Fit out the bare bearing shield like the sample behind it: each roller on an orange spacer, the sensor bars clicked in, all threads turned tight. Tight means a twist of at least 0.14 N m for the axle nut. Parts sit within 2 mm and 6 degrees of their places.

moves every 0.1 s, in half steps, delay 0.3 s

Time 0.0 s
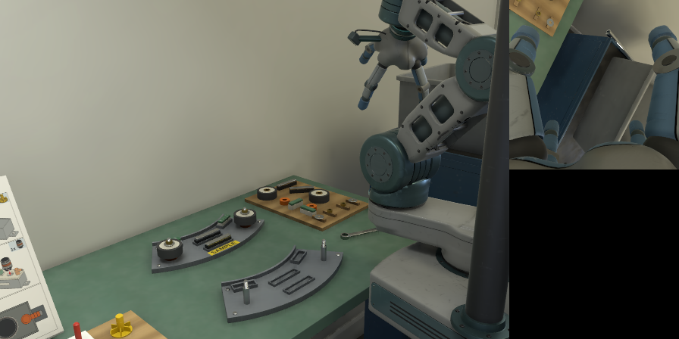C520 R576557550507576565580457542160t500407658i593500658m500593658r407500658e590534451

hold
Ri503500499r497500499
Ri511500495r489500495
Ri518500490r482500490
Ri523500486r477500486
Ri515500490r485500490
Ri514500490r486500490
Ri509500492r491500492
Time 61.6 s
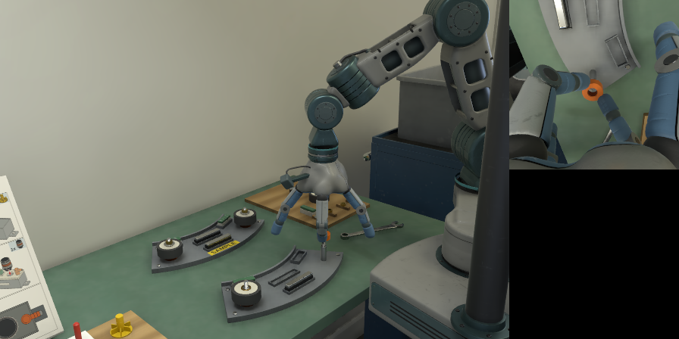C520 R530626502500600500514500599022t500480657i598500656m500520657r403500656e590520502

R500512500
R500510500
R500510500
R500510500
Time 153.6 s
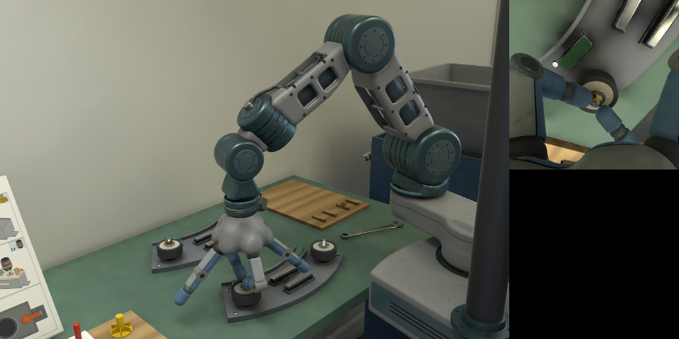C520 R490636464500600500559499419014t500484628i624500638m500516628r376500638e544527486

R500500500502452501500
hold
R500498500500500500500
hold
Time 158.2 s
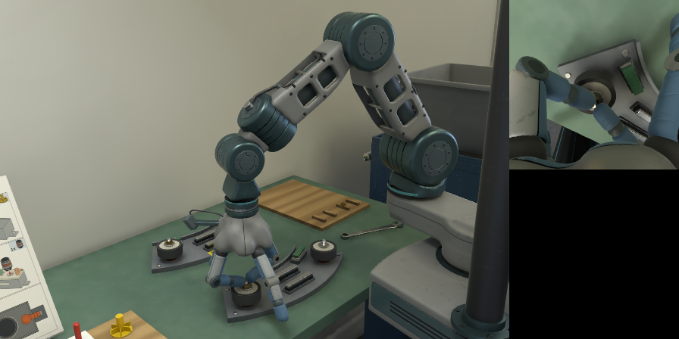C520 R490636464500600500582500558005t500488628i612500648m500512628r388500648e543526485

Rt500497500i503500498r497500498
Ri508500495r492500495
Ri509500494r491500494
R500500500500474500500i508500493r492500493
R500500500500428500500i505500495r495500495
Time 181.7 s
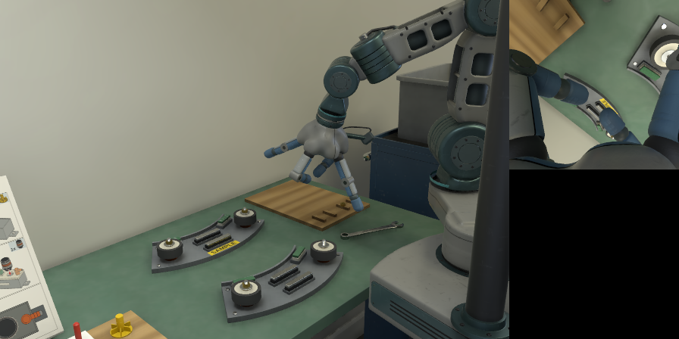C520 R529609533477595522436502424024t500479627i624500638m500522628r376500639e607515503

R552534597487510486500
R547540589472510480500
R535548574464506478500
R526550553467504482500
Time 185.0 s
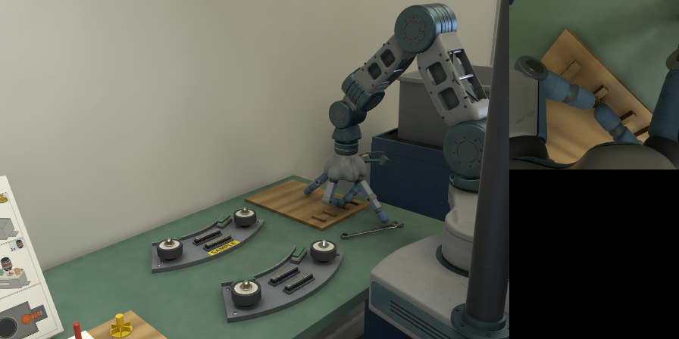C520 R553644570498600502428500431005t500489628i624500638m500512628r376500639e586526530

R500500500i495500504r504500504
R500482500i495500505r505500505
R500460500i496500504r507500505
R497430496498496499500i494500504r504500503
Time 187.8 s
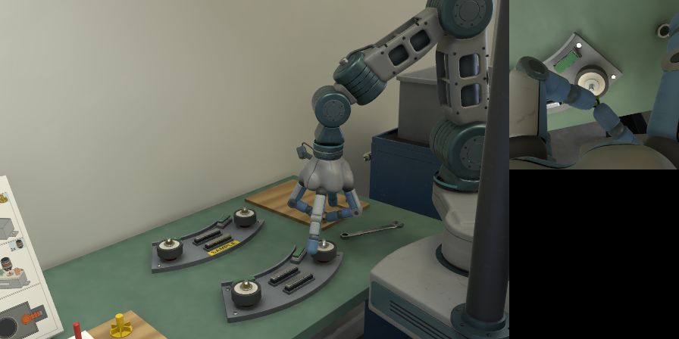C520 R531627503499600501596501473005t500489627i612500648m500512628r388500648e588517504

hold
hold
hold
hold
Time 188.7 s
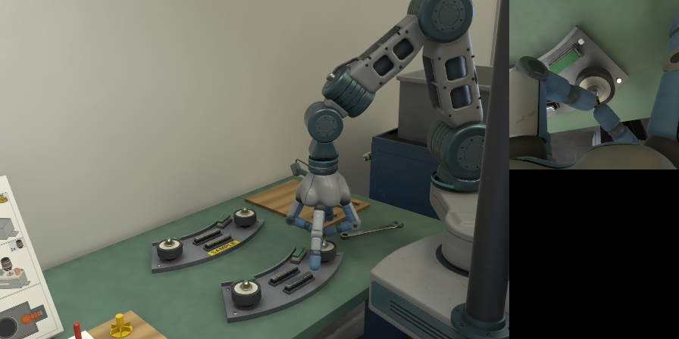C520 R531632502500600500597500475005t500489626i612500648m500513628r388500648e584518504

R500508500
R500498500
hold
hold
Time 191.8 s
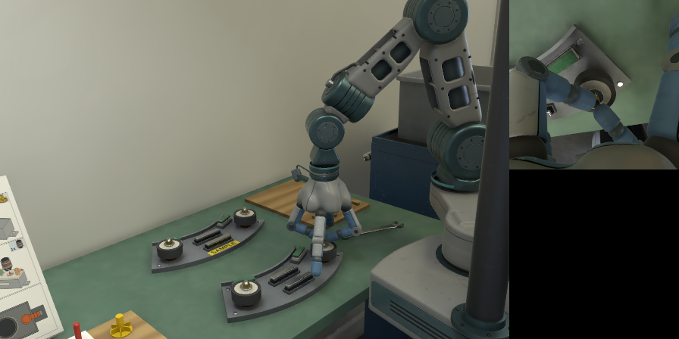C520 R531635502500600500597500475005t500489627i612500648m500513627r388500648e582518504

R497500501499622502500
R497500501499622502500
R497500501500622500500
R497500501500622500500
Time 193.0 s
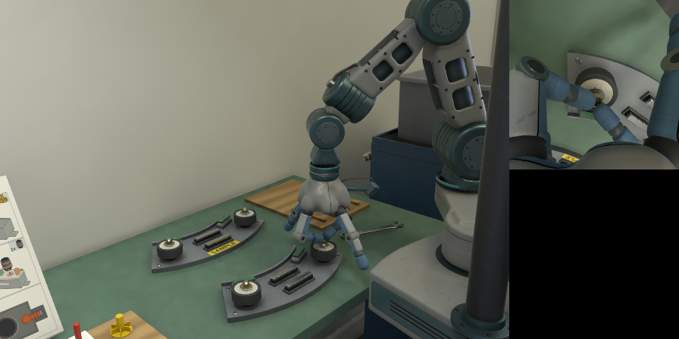C520 R531635502500600500409500458005t500488627i612500648m500512627r388500648e582519503

R497500501499620502500
R496500500499622502500t500502498m500499500
R496500500499622502500
R497502501500622500500
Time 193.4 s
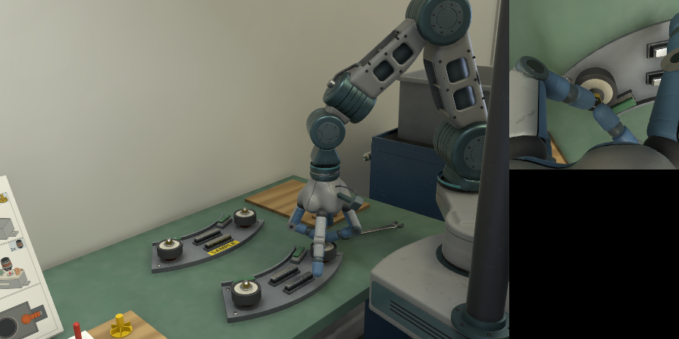C520 R531635502500600501410500543005t500488628i612500648m500512627r388500648e583519503

R497500501500620500500e505508496
R498500504499620502500
R499500502499622502500
R501502503497622501500
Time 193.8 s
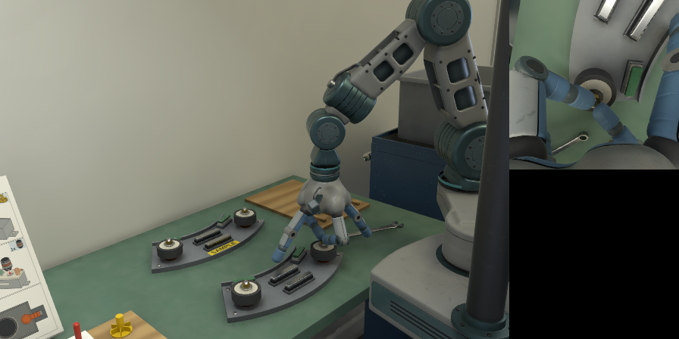C520 R531635502500600501477499597005t500488627i612500648m500512628r388500648e583520503

R501500503499622502500
R500500500500620500500
R500500500500612500500
R500500500500572500500
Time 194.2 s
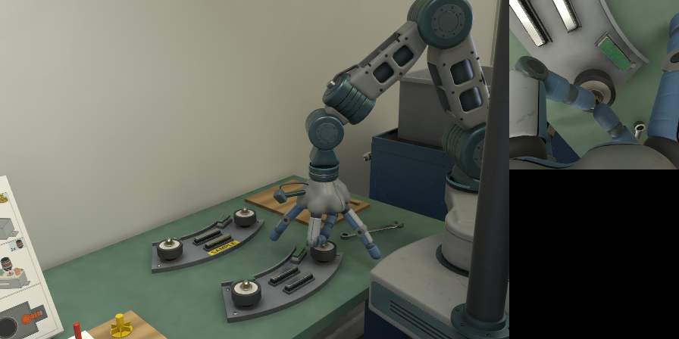C520 R531635502500600500561500579005t500488627i612500648m500512628r388500648e584520503

hold
R500500500500504500500
hold
hold
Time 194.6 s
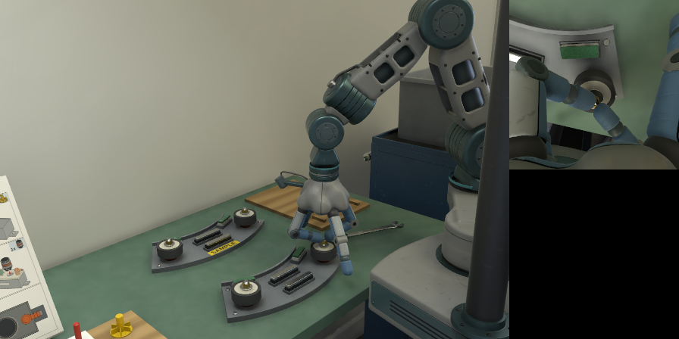C520 R531635502500600501597500526005t500489627i612500648m500512628r388500648e584521502

Rt500501499m500499499
Rt500500501m500501500
Rt500498500m500502500
Rt500496500m500504500
Ri504500497r496500497
Ri508500494r492500494
Rt500499500i510500492r491500493
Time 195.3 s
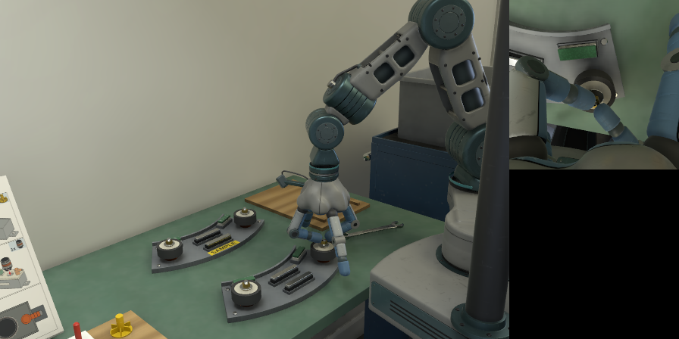C520 R531635502500600501597500526008t500487627i612500648m500514628r388500648e584520502

Ri508500493r492500494
R500500500500474500500i506500495r495500495
R500500500500426500500
R500500500500390500500
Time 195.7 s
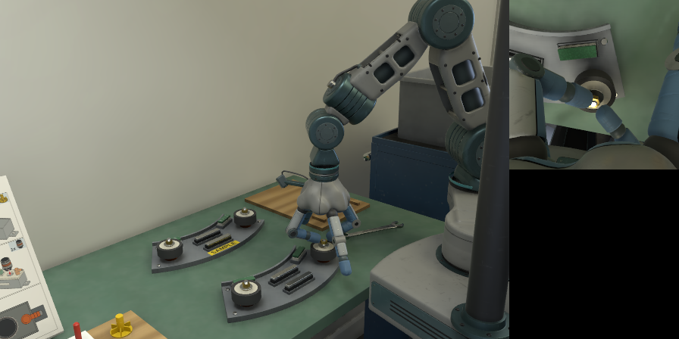C520 R531635502500600501597500526013t500485627i620500641m500516628r380500641e584520502

R500500500500378500500r499500499
R500500500500378500500
R500500500501378498500
R500500500501378498500
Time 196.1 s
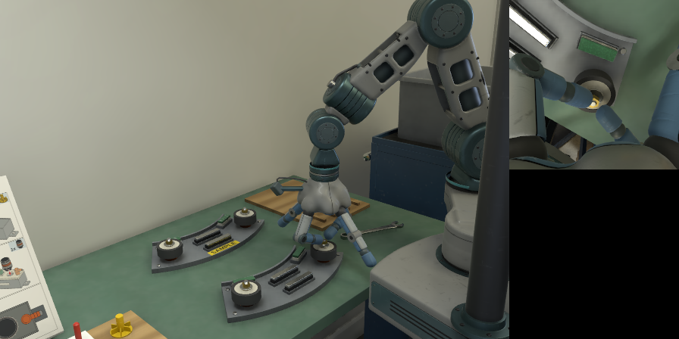C520 R531635502500600500558500581013t500484627i624500638m500516628r377500639e583520503

R500500500500378500500
R500500500500378500500e503502499
R500500500501378498500
R500500500501378498500
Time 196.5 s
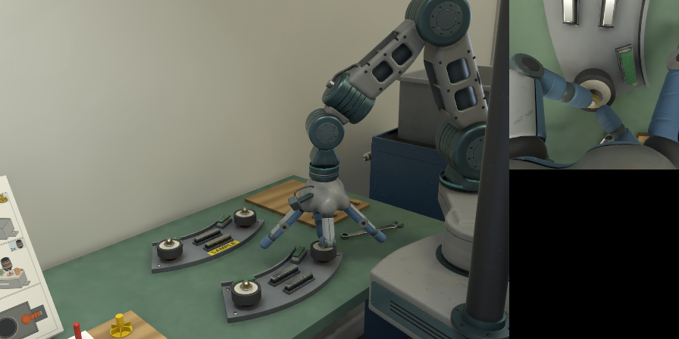C520 R531635502500600500473500596013t500484627i624500638m500516628r376500639e583519503

R497500501500378500500
R500500500500378500500
R502500501500378500500
R500500500501378498500
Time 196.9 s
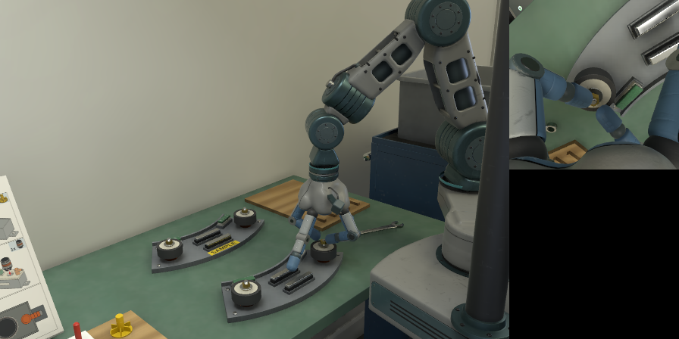C520 R531635502500600500408500539013t500484627i624500638m500516628r376500638e582519503

R500500500503376499500
R500500500502378501500
R500500500500378500500
R500500500501378498500
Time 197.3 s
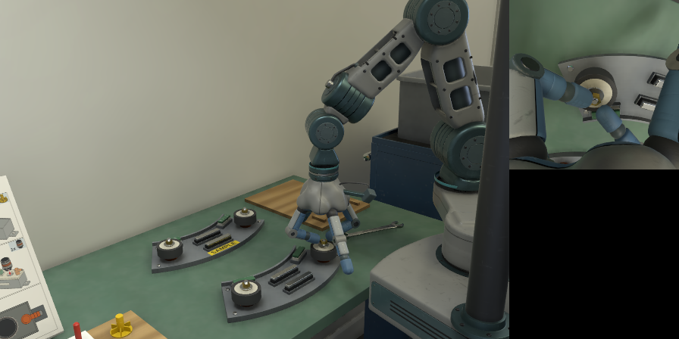C520 R531635502500600500412500452013t500484627i624500638m500516628r376500638e582518504

R500500500501378498500
R500500500500378500500
R500500500500378500500
R500500500502378501500
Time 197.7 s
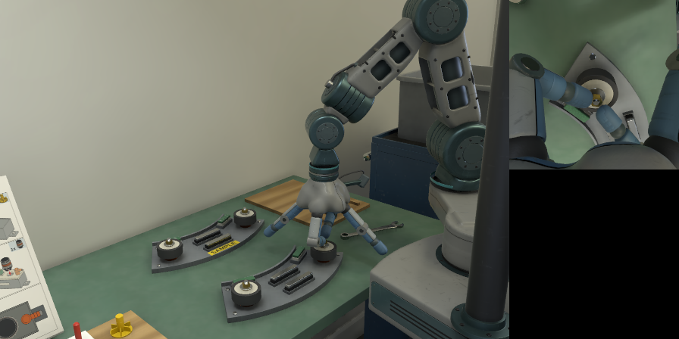C520 R531635502500600500483500401013t500484627i624500638m500516628r376500638e581518504

R500500500502378501500
R500500500500404500500
R500500500500452500500
hold
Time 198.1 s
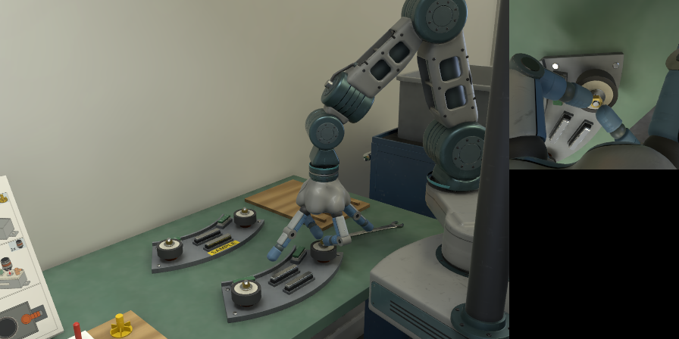C520 R531635502500600500567501425013t500484627i624500638m500516628r376500638e581518504

hold
Rt500505500m500495499
hold
Rt500505500m500495499
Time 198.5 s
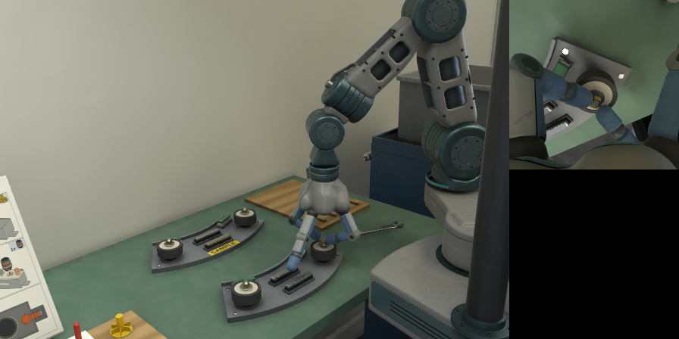C520 R531635502499600500581500441013t500484627i624500638m500516628r376500638e581518504

Rt500505500m500501500
Rt500500499m500499499
Rt500501498i498500502m500497497r502500502
R500500500501508498500i496500504r504500503
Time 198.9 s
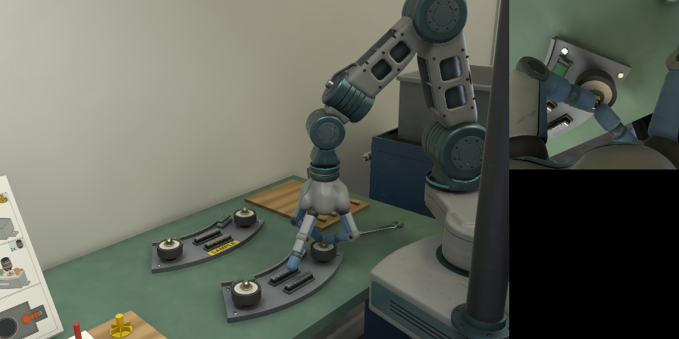C520 R531635502499600500581501441005t500489628i624500638m500514628r376500638e581518504

R500500500500550500500i495500504m500497498r505500504
R500500500500594500500i496500504r505500504e505506498
R500500500500618500500i497500503r507500505
R500500500499622502500i495500504r506500505
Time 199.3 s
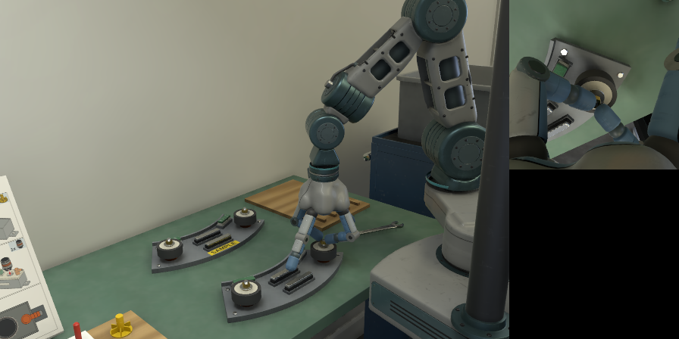C520 R531635502500600500571500430005t500490627i621500641m500513627r380500641e581518504

R500500500499622502500i498500502r506500504
R500500500500622500500
R500500500498622499500
R498500499498622499500
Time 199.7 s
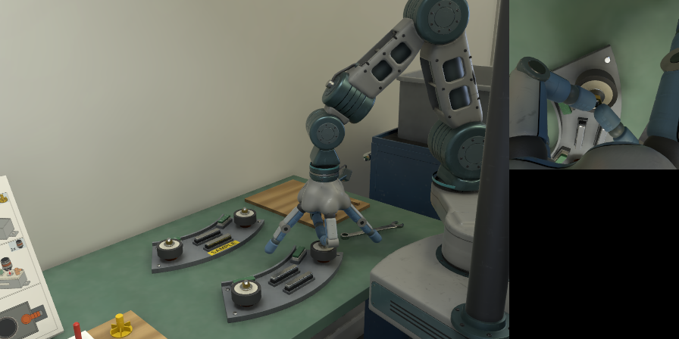C520 R531635502499600501492501400005t500489627i616500645m500513627r386500647e582518504

R498500499499622502500
R498500499500624500500
R498500499500624500500t500501499e504506497
R497500501500622500500m500499499
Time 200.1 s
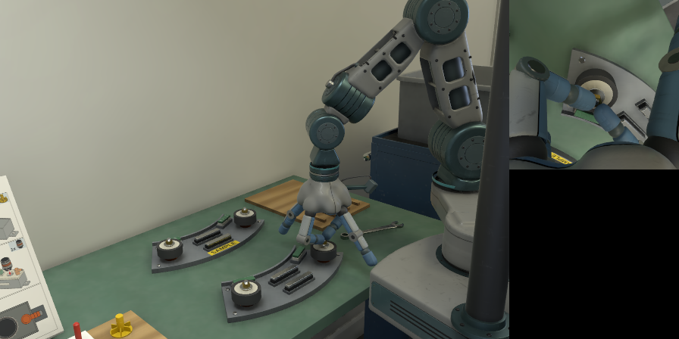C520 R531635502500600500417500444005t500489627i617500645m500513627r389500648e582518504

R497500501499622502500
R497502501499622502500
R497500501499622502500m500499499
R497500501499622502500
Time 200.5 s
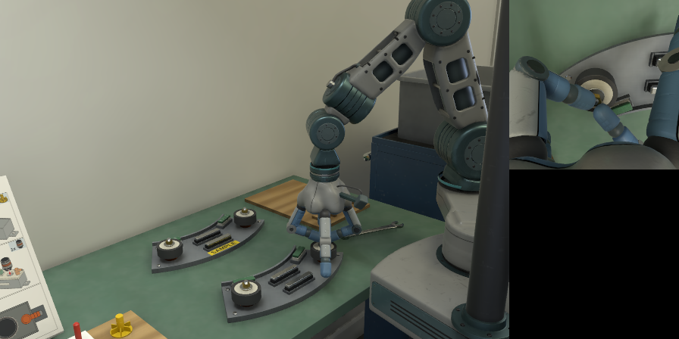C520 R531635502500600501405500531005t500488627i617500645m500512627r389500648e582519503

R496500500500622500500
R496500503500622500500
R496502503499622502500
R499502502499624502500e506506497
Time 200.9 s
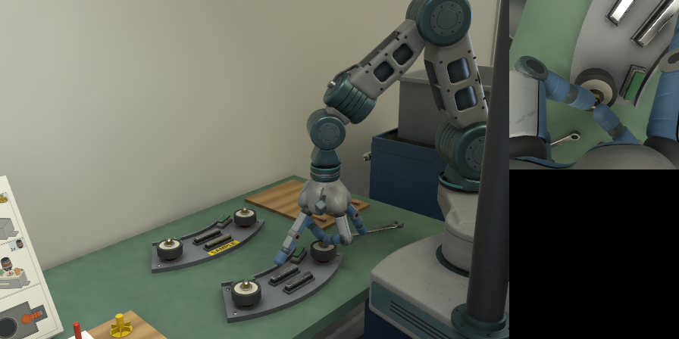C520 R531635502500600501465499593005t500488628i617500645m500512626r389500648e583519503

R501500503500624500500
R501500503500622500500
R499500502499622502500
R500500500499614502500
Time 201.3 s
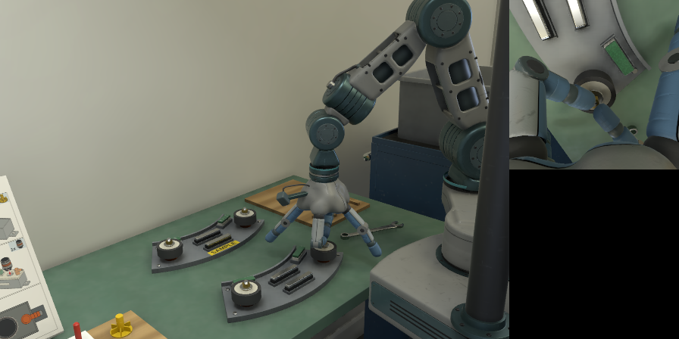C520 R531635502500600501551499586005t500488628i617500645m500512626r389500648e583520503

R500500500500572500500
R500500500500528500500
hold
hold
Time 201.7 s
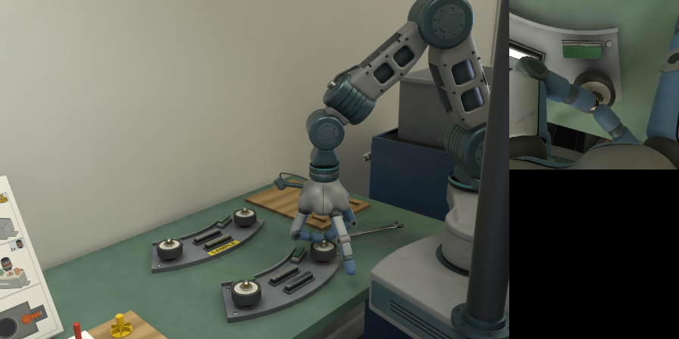C520 R531635502500600501596500527005t500489627i617500645m500513627r389500648e583520502

Rt500501500
Rt500501500m500499500
Rt500499500m500501500
Rt500496500m500503500
hold
Rt500497500i503500497r495500497
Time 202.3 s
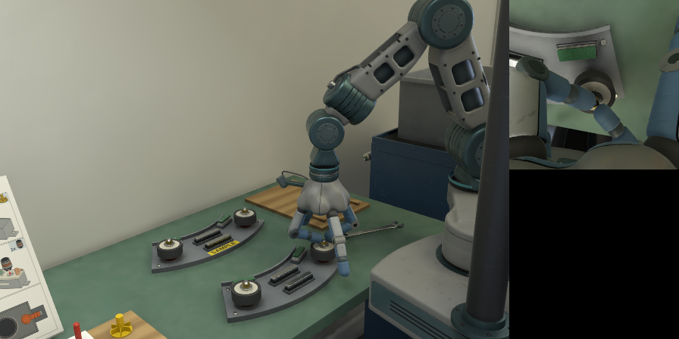C520 R531635502500600501597500525005t500489627i617500645m500513627r389500648e584520502

R500500500500492500500t500498500i505500496r492500494
R500500500500450500500i506500495r491500493
R500500500500404500500i505500496r492500494
R500500500501382498500
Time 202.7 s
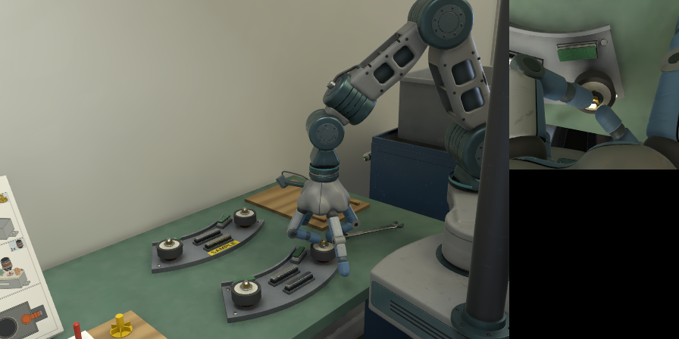C520 R531635502500600501596500527012t500485627i619500643m500516627r385500645e583520502

R500500500501378498500i502500498r497500497
R500500500500378500500
R500500500500378500500r499500499e503502499
R500500500501378498500
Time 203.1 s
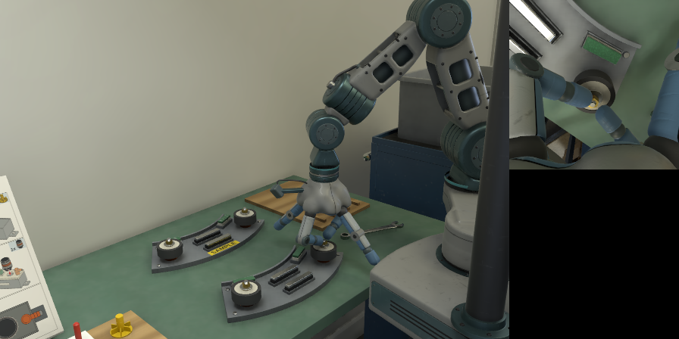C520 R531635502500600501549499587013t500484627i623500639m500516627r377500639e583520503

R501500498501378498500
R498500499500378500500
R500500500500378500500
R502500501501378498500
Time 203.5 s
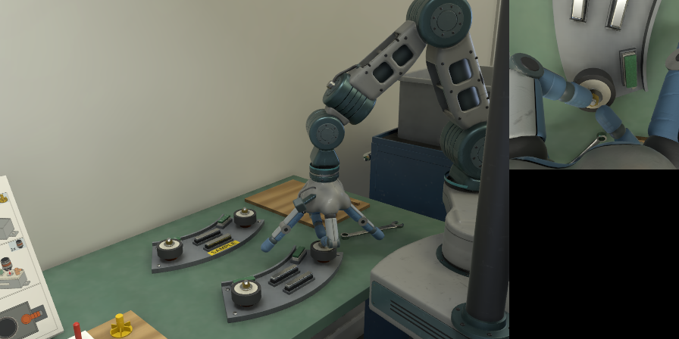C520 R531635502500600501462499593013t500484627i624500639m500516627r376500638e582520503

R502500501501378498500
R500500500501378498500
R500500500500378500500
R500500500500378500500
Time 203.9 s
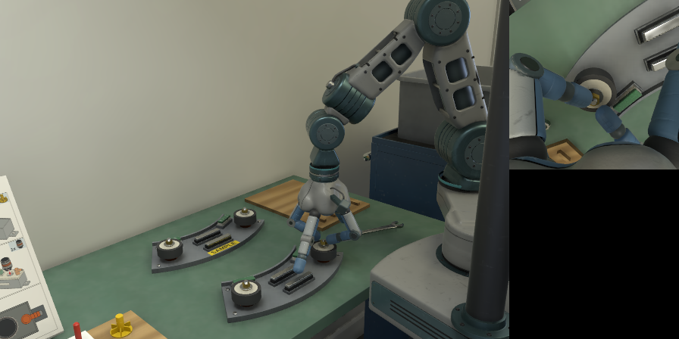C520 R531635502500600500404500528013t500484627i624500639m500516627r376500638e582519503

R500500500500378500500
R498500499502376501500
R500500500503378499500
R500500500503378499500
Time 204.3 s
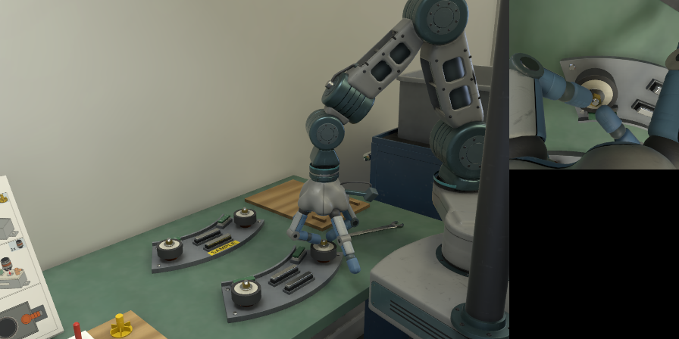C520 R531635502500600500418500443013t500484627i624500639m500516627r376500638e581518504

R500500500501378498500e501506498
R500500500500378500500
R502500501500378500500
R500498500500378500500
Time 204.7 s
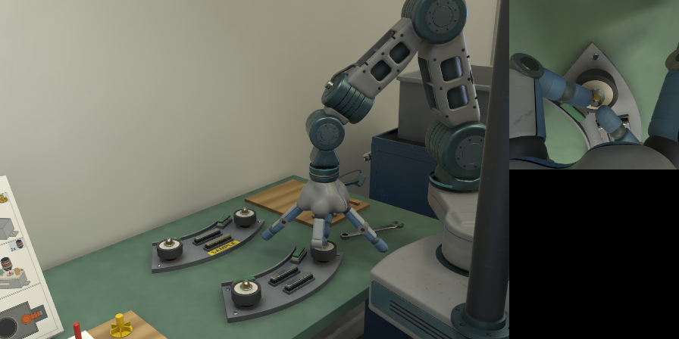C520 R531636502500600500494500400013t500484627i624500639m500516627r376500638e581518504

R498500499501386498500
R500500500500428500500
R500500500500472500500
hold
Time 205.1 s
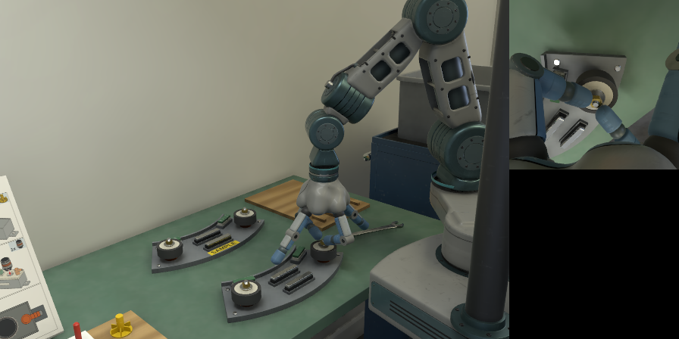C520 R531635502500600500573500432013t500484627i624500639m500516627r376500638e581518504

hold
hold
Rt500505500m500495500
hold
Rt500505500
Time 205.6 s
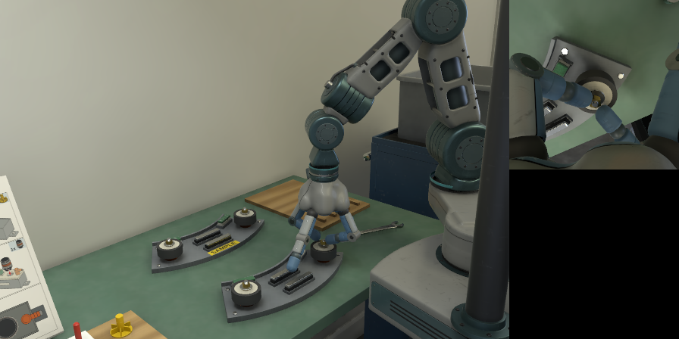C520 R531635502500600500581500441013t500484627i624500639m500516627r376500638e581518504

Rt500505500m500501500
Rt500500499m500499499
Rt500501498i499500501m500497497r502500502
R500502500500528500500i496500503r504500503
